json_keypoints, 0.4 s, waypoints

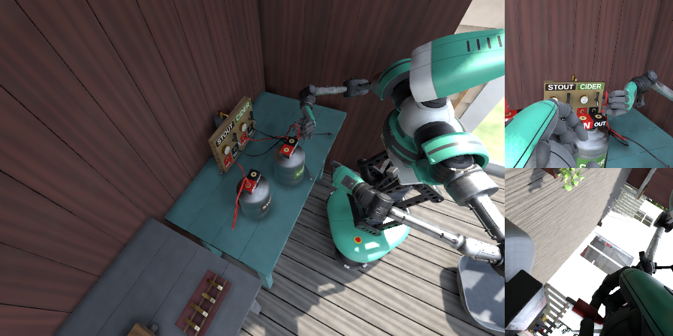R 482 -72 1075, 72 65 -22, -69 70 -17, 1, tips 20 38 105, 18 62 106, 6 46 62, -10 43 56, -22 42 51. L 336 161 1141, -19 -74 -64, -84 46 -28, 14, tips 17 -26 107, 17 -68 108, 6 -44 74, -10 -40 66, -22 -39 60. Base. Camera 581 677 1898, 10 -58 -81, -99 -1 -11
{"right": {"points": [395.2, -149.8, 1102.3, 489.3, -79.0, 1077.3, 474.8, -64.1, 1073.6], "thumb": [20.4, 37.6, 104.6], "index": [18.1, 61.8, 106.2], "middle": [6.2, 45.6, 62.3], "ring": [-10.4, 43.3, 55.9], "little": [-22.0, 41.9, 50.6]}, "left": {"points": [358.4, 250.3, 1218.2, 321.1, 169.1, 1136.2, 349.9, 153.2, 1146.0], "thumb": [17.3, -26.4, 106.6], "index": [17.4, -67.9, 107.7], "middle": [6.0, -43.6, 74.1], "ring": [-9.8, -40.2, 66.4], "little": [-21.7, -39.4, 59.7]}, "base": [0.0, 0.0, 0.000]}

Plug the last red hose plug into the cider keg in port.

{"right": {"points": [433.5, -110.6, 1115.1, 537.2, -54.5, 1090.4, 525.8, -38.5, 1086.8], "thumb": [20.8, 59.0, 89.8], "index": [23.0, 40.6, 92.5], "middle": [6.2, 45.8, 62.0], "ring": [-10.5, 43.4, 55.9], "little": [-21.5, 41.8, 50.6]}, "left": {"points": [358.2, 250.5, 1218.2, 320.9, 169.3, 1136.4, 349.7, 153.5, 1146.1], "thumb": [17.1, -27.0, 106.5], "index": [17.4, -67.8, 107.7], "middle": [6.0, -43.8, 73.6], "ring": [-10.2, -40.4, 66.9], "little": [-21.6, -39.4, 59.7]}, "base": [-0.2, 0.0, 0.000]}
